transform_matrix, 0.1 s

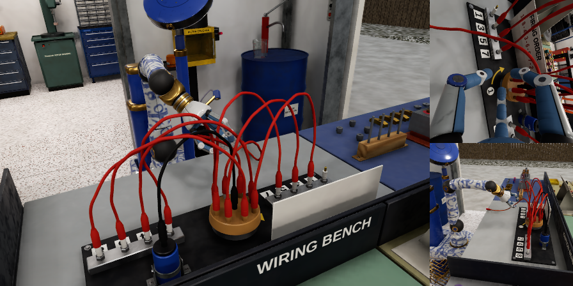R 522 66 182, 60 49 -63, 77 -57 29, 38, tips 0 -27 146, 23 14 147, -23 14 146. Base. Camera 1258 -283 592, -82 36 -45, 42 91 -4
matrix: 0.219 0.768 0.601 0.522 0.662 -0.570 0.487 0.066 0.717 0.291 -0.634 0.182; gripper: 0.038; thumb: 0.000 -0.027 0.146; index: 0.023 0.014 0.147; middle: -0.023 0.014 0.146
base: 0.000 0.000 0.000

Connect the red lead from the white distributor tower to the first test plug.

matrix: 0.121 0.851 0.511 0.503 0.723 -0.428 0.543 0.087 0.680 0.304 -0.667 0.176; gripper: 0.037; thumb: 0.000 -0.026 0.146
